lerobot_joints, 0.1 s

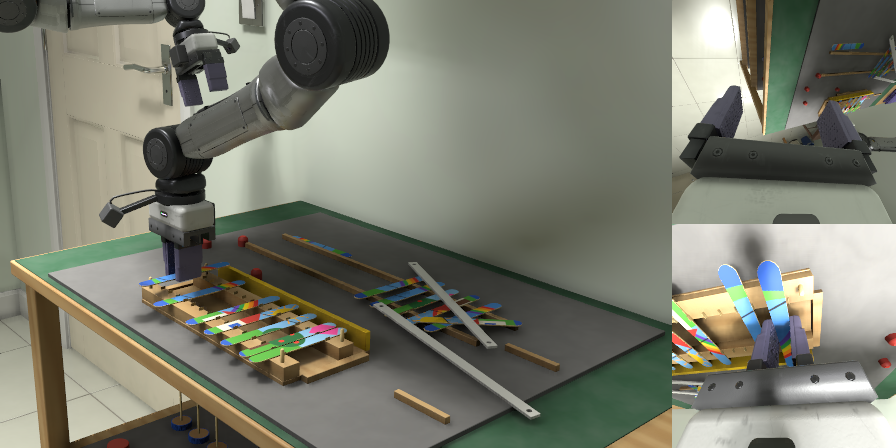R joints 23 32 -122 102 5 -64 -82, 40 -152 59, 0 0 -100, -28 96 0, 17. L joints -33 24 14 122 50 -84 15, 223 330 235, 10 -38 -92, 22 -89 40, 94. Torso joints 658. Base. Camera -268 -1322 492, 41 87 -29, 91 -42 1
{"right_j1.pos": 22.7, "right_j2.pos": 31.6, "right_j3.pos": -121.6, "right_j4.pos": 102.2, "right_j5.pos": 4.7, "right_j6.pos": -64.4, "right_j7.pos": -81.6, "right_grip.pos": 18, "left_j1.pos": -33.4, "left_j2.pos": 24.0, "left_j3.pos": 13.6, "left_j4.pos": 122.3, "left_j5.pos": 49.8, "left_j6.pos": -84.5, "left_j7.pos": 15.3, "left_grip.pos": 100, "t1.pos": 658.2, "forward.pos": 0.0, "left.pos": 0.0, "turn_left.pos": 0.0}

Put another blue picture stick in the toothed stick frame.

{"right_j1.pos": 22.5, "right_j2.pos": 31.3, "right_j3.pos": -121.6, "right_j4.pos": 101.3, "right_j5.pos": 4.7, "right_j6.pos": -63.8, "right_j7.pos": -81.7, "right_grip.pos": 15, "left_j1.pos": -33.4, "left_j2.pos": 24.0, "left_j3.pos": 13.6, "left_j4.pos": 122.3, "left_j5.pos": 49.8, "left_j6.pos": -84.5, "left_j7.pos": 15.3, "left_grip.pos": 100, "t1.pos": 658.2, "forward.pos": 0.0, "left.pos": 0.0, "turn_left.pos": 0.0}
